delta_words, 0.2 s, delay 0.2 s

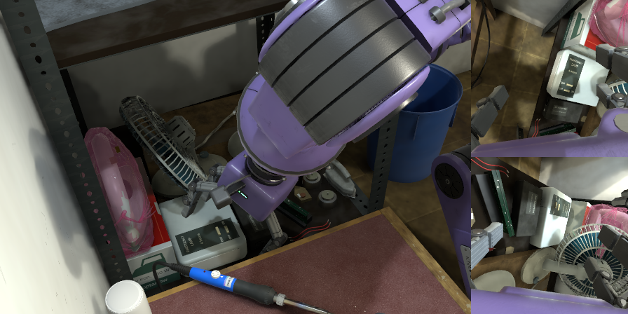R 26 714 770, -62 59 -52, -59 -79 -20, 128. L -63 686 561, -41 91 5, -73 -36 58, 128. Camera 853, -5 68 74, 100 7 0

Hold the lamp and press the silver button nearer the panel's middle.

done
